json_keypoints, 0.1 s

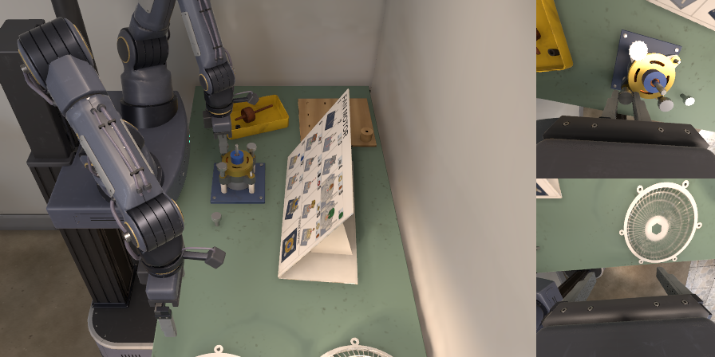R 230 -542 256, 0 0 -100, 0 -100 0, 110. L 275 18 117, 0 0 -100, 14 -99 0, 24. Base. Camera 402 -1026 1086, 0 69 -73, 100 0 0
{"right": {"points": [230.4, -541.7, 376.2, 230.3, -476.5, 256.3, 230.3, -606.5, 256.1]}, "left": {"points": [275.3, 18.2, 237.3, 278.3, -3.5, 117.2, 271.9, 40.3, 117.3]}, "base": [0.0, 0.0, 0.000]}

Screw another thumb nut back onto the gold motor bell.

{"right": {"points": [230.6, -541.7, 376.1, 230.4, -476.6, 256.2, 230.4, -606.6, 256.1]}, "left": {"points": [276.9, 18.4, 235.9, 272.8, 8.4, 116.0, 280.5, 27.2, 115.8]}, "base": [0.1, 0.1, 0.000]}
